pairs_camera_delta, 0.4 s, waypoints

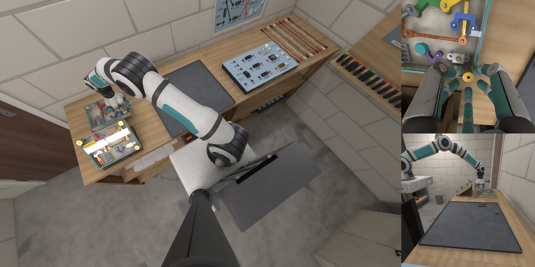R -497 -160 868, 0 36 93, 96 25 -9, 39, tips 0 -27 146, 26 -8 146, 16 22 146, -16 22 147, -25 -9 146. Base. Camera 824, 0 -36 -93

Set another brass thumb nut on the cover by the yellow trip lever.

position x=+20 y=-28 z=-13 rotation rx=+0.1 ry=-2.1 rz=-5.5 grip=-8 thumb thumb_x=+0 thumb_y=+3 thumb_z=+0 index index_x=-3 index_y=+0 index_z=+0 middle middle_x=-1 middle_y=-2 middle_z=+0 ring ring_x=+1 ring_y=-2 ring_z=+0 little little_x=+1 little_y=+1 little_z=+0 | base forward=+0 left=+0 turn_left=+0.0
